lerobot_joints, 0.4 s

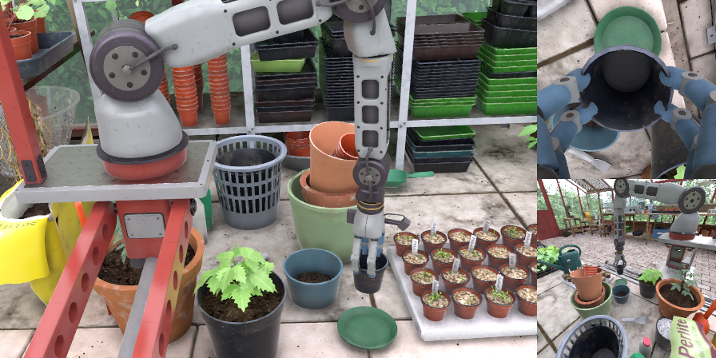R joints 78 72 105 30 2 93, 422 -462 429, 2 0 -100, -94 35 -2, 63, tips 18 -41 146, 18 39 146, -18 36 146, -18 -39 146. Torso joints 284. Base. Camera -613 -281 1200, 89 4 -46, 2 -100 -5
{"j1.pos": 77.6, "j2.pos": 72.5, "j3.pos": 105.1, "j4.pos": 29.9, "j5.pos": 2.2, "j6.pos": 92.9, "grip.pos": 50, "thumb_x.pos": 18.5, "thumb_y.pos": -40.7, "thumb_z.pos": 146.4, "index_x.pos": 18.4, "index_y.pos": 38.5, "index_z.pos": 146.2, "middle_x.pos": -18.4, "middle_y.pos": 36.3, "middle_z.pos": 146.1, "ring_x.pos": -18.4, "ring_y.pos": -38.7, "ring_z.pos": 146.2, "t1.pos": 284.5, "forward.pos": 0.0, "left.pos": 0.0, "turn_left.pos": 0.0}

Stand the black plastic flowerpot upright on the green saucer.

{"j1.pos": 78.1, "j2.pos": 71.9, "j3.pos": 105.7, "j4.pos": 32.3, "j5.pos": 2.2, "j6.pos": 90.0, "grip.pos": 38, "thumb_x.pos": 18.4, "thumb_y.pos": -32.3, "thumb_z.pos": 145.6, "index_x.pos": 18.4, "index_y.pos": 25.0, "index_z.pos": 144.5, "middle_x.pos": -18.4, "middle_y.pos": 23.7, "middle_z.pos": 144.6, "ring_x.pos": -18.4, "ring_y.pos": -25.3, "ring_z.pos": 144.6, "t1.pos": 244.1, "forward.pos": 0.0, "left.pos": 0.1, "turn_left.pos": 0.0}
